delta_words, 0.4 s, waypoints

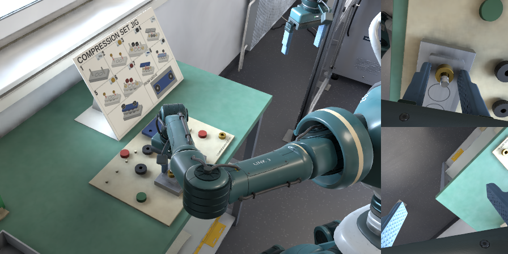R 365 607 1044, 0 100 0, -90 0 -43, 110. L -7 866 756, 0 100 -1, -86 1 50, 38. Base. Camera 933, 4 67 74, 100 -5 0

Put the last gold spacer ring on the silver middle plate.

L right 3 up 28 away 4 tipaway 0 B500500500
